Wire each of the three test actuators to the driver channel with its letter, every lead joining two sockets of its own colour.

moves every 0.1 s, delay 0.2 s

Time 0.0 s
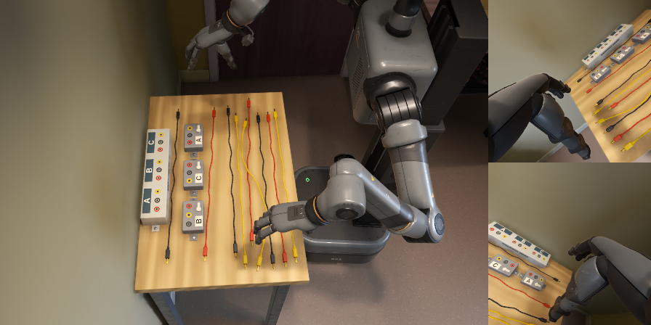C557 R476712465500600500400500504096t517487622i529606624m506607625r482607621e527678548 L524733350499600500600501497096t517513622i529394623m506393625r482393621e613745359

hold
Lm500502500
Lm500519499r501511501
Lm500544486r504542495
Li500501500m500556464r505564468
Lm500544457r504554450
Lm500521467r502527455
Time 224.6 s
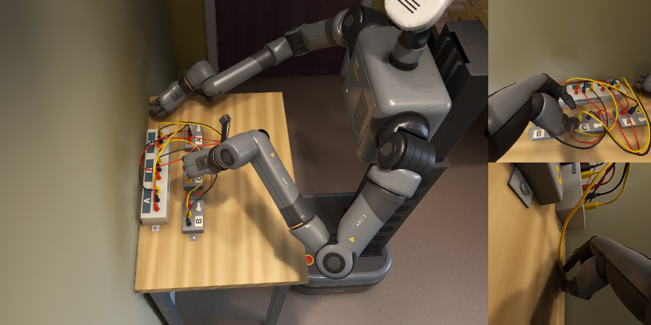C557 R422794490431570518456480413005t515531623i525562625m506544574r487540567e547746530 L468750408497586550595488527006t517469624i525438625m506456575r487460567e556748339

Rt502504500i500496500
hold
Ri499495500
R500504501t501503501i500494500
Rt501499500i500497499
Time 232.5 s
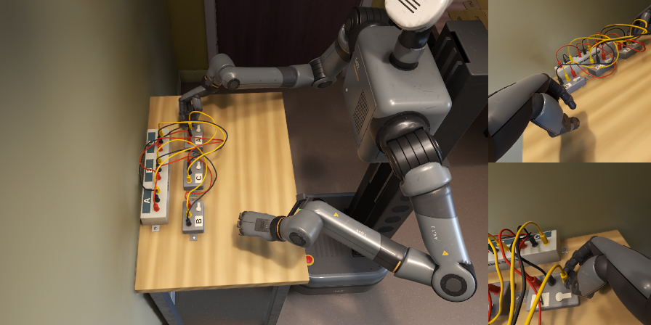C557 R454786471495574433406520529000t511538622i524555624m506545563r486543556e567765511 L505779374486594531598518489006t517469624i525438625m506456575r487460567e619736323

R498508499500492499500
R497511498500487499500
R499511498500497499500t513526489
R501511498500511499500t508525489i498475486
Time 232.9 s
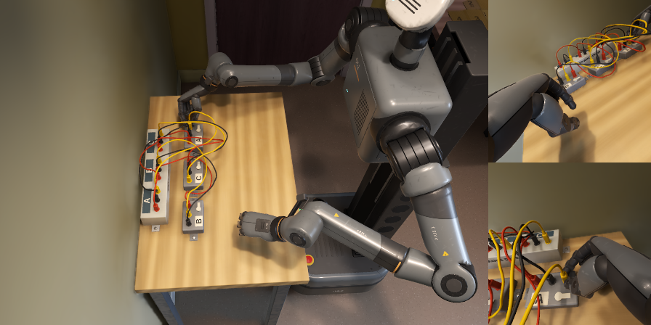C557 R453786471500574433404520522000t512537622i524555624m506545563r486543556e565764512 L505778374486594531598518489006t517469624i525438625m506456575r487460567e619736323

R503511497500518499500
R503509498500516499500
R501509498500503499500
R498509499500491499500t510523491
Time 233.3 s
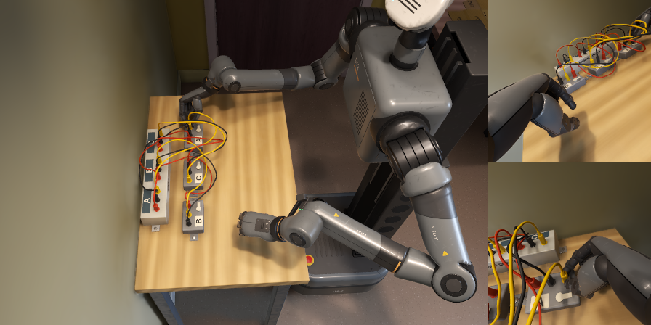C557 R454787470488574433410520538000t511538621i524555624m506545563r486543556e569766508 L505779374486594531598518489006t517469624i525438625m506456575r487460567e619736323

R498509499500491499500
R499508499
R500508499501499499500
hold
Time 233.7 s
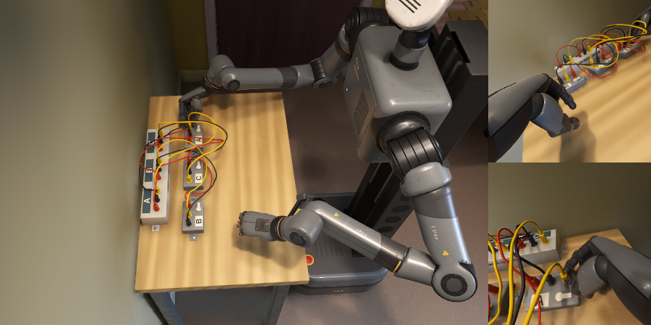C557 R454787470494573432407520529000t511537622i524555624m506545563r486543556e567765511 L505778374486594531598518489006t517469624i525438625m506456575r487460567e619736323

Rt509523491i498476487
R499504499t509521492i498478489
R499500499t509519493i498479490
R499498499i498480490e499499504
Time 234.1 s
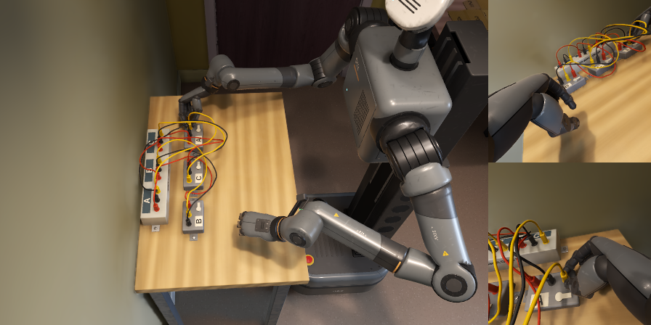C557 R454787471495574433406520529000t511537622i524555624m506545563r486543556e566765511 L505779374486594531598518489006t517469624i525438625m506456575r487460567e619736323

R499496499t509518494i498481491
hold
Rt509517494
hold
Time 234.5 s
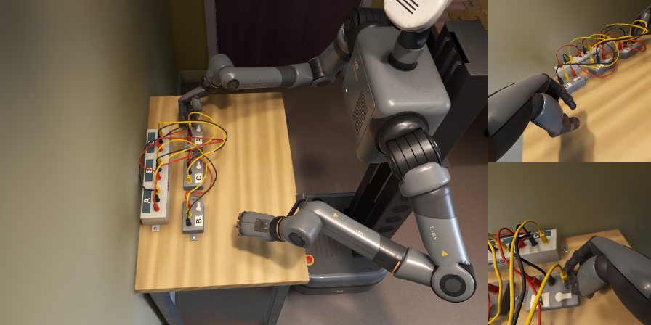C557 R453787470496574433407521529000t511537622i524555624m506545563r486543556e566764512 L505779374486594531598518489006t517469624i525438625m506456575r487460567e619736323

Rt510517494i499482491
hold
R500502499
R500506498t508513496i499486494
R501506498t503504499i500496498
Rt499500500i500501500
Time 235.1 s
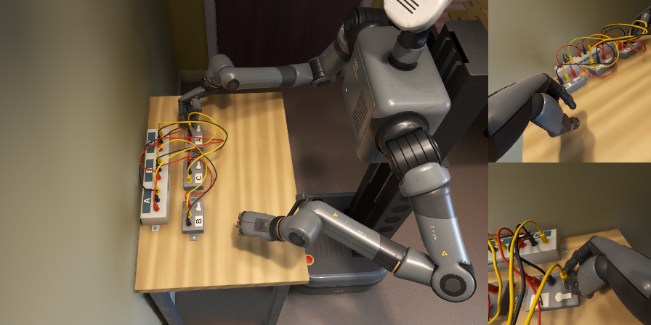C557 R453787470495574433406520529000t511537622i524555624m506545563r486543556e566764512 L505778374486594531598518489006t517469624i525438625m506456575r487460567e619736323

Rt500498500i500501500
Rt500498500i500502500
Rt500497500i500502500
R500505499t499496501i500503500
Rt499495501
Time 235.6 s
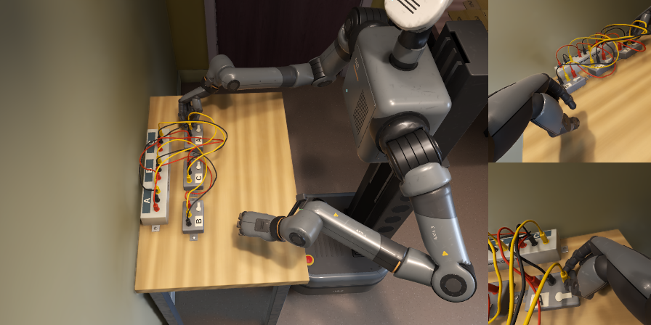C557 R454787470495574433406520529000t511536622i524558625m506545563r486543556e567765512 L505779374486594531598518489006t517469624i525438625m506456575r487460567e619736323

R500504499i500501500
R501501500t499495501
R501496503500499500500
R502487509501499501500t499497500
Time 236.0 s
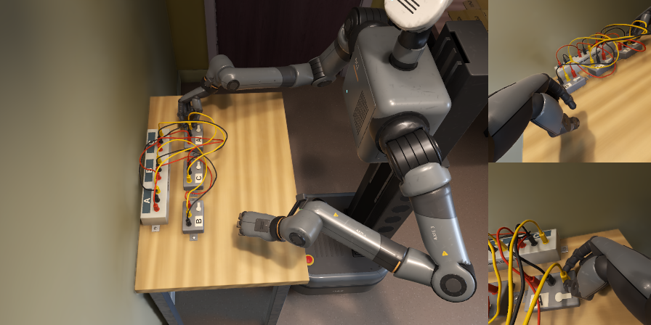C557 R453787470495574433406520529003t512533622i525560625m506545563r486543556e566765512 L505779374486594531598518489006t517469624i525438625m506456575r487460567e619736323

R504478514502498502500t502500500i500501500m500499504r500498504
R509474518504495503500t504501500i500502500m500498507r500499505
R514473521506493504500t505501501m500498507r500499505
R520476523508491506500m500500507r500499506
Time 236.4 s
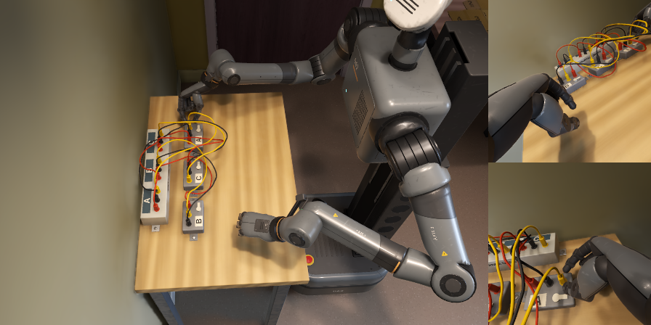C557 R454782474495575434406518528007t511530622i525560625m506545564r486543557e567764515 L505779374486594531598518489006t517469624i525438625m506456575r487460567e619736323

R527481522509488507500t502500501
R532487519510487508500t501500500m500501504r500499504
R536494515510488508500t501500500m500500502r500499503
R538501508510488507500
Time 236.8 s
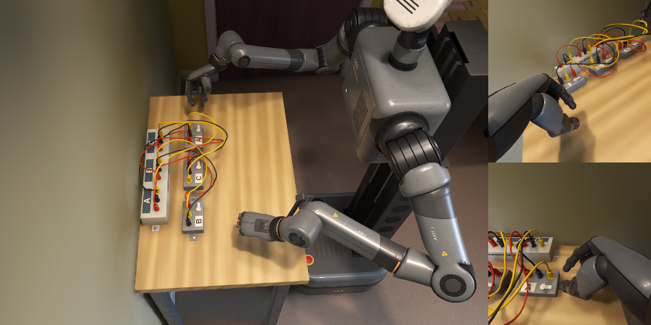C557 R465771485497583444401505513006t516530624i525562625m506544573r487541564e576760527 L505779374486594531598518489006t517469624i525438625m506456575r487460567e619736323

R538506501510488507500
R539511495510488508500
R539515490509488508500
R535515489509489507500
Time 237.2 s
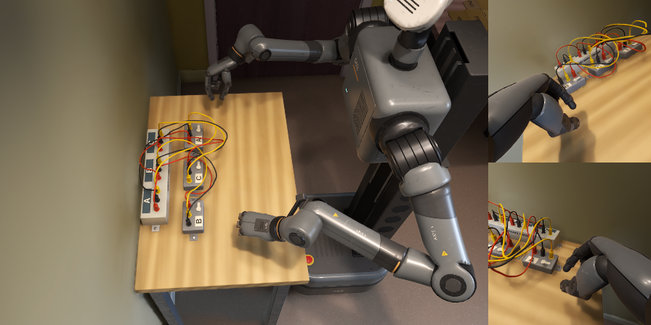C557 R479772488496589455400494497006t516530623i525562625m506544575r487540567e589757531 L505779374486594531598518489006t517469624i525438625m506456575r487460567e619736323

R529512490508491505500
R521509493505493503500
R513506496503496502500
R507504498501498501500
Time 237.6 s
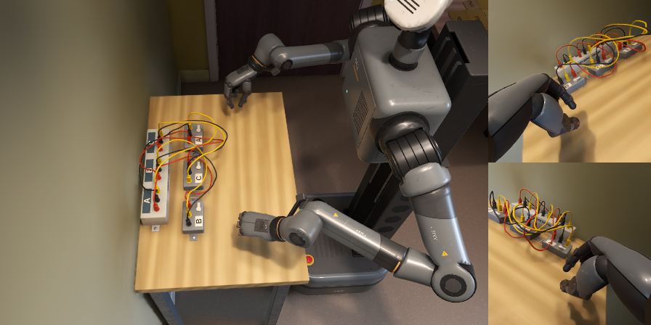C557 R496778484492594468404484478006t516530623i525562625m506544575r487540567e608753532 L505779374486594531598518489006t517469624i525438625m506456575r487460567e619736323

R502501499
hold
hold
hold
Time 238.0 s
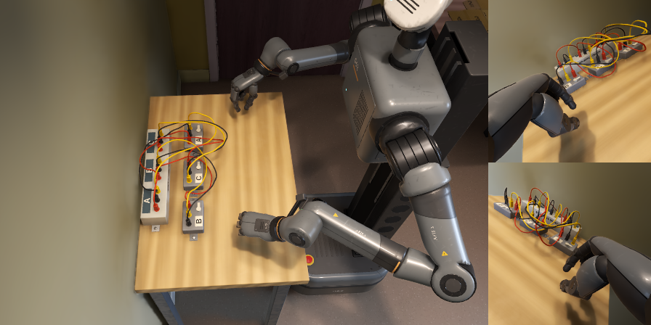C557 R498780484491595469405483475006t516530623i525562625m506544575r487540567e610752532 L505779374486594531598518489006t517469624i525438625m506456575r487460567e619736323

hold
hold
hold
hold
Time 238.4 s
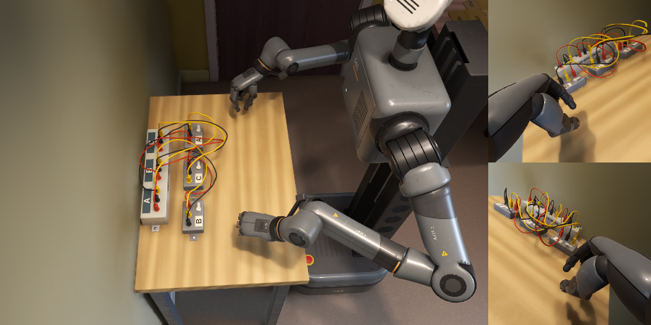C557 R498780484491595469405483475006t516530623i525562625m506544575r487540567e610752532 L505779374486594531598518489006t517469624i525438625m506456575r487460567e619736323

hold
hold
hold
hold
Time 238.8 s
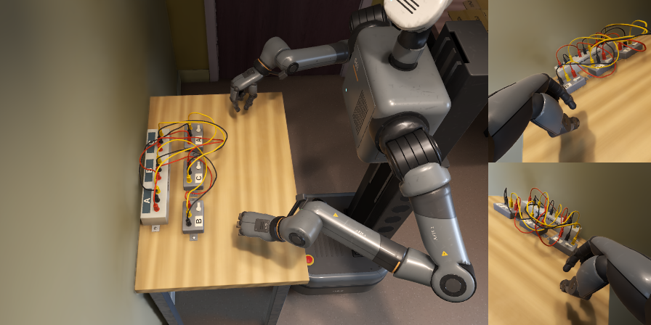C557 R498780484491595469405483475006t516530623i525562625m506544575r487540567e610752532 L505779374486594531598518489006t517469624i525438625m506456575r487460567e619736323

done
